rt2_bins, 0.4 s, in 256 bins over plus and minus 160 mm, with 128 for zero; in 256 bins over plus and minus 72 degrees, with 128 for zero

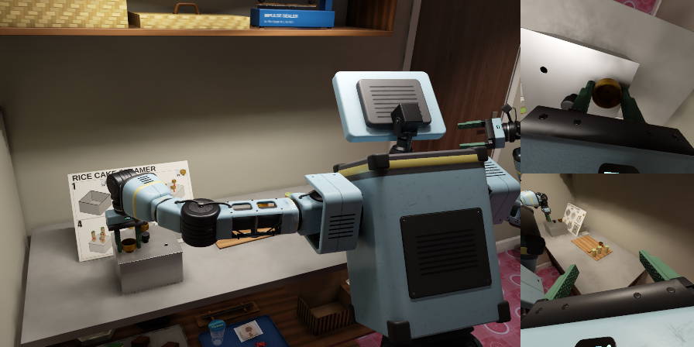R 277 -347 1236, 59 77 -25, 80 -50 34, 110. L 308 772 936, -2 0 -100, -19 98 0, 46. Base. Camera -856 716 1642, 88 -27 -38, -28 -96 4

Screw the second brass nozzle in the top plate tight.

0 128 128 128 128 128 128 0 128 128 128 127 127 47 164 128 128 128
